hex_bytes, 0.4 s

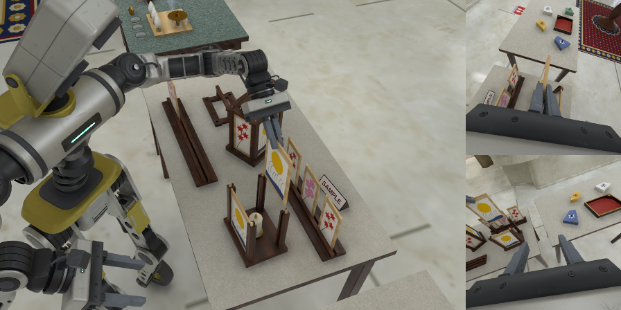R -170 689 320, 81 57 14, 17 0 -98, 59. L 113 733 710, 29 68 -67, -92 0 -40, 5. Base. Camera 1860, 0 74 67, 100 0 0

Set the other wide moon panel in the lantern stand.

80080080080080080076F7B37FB85D800800800FF5800800800
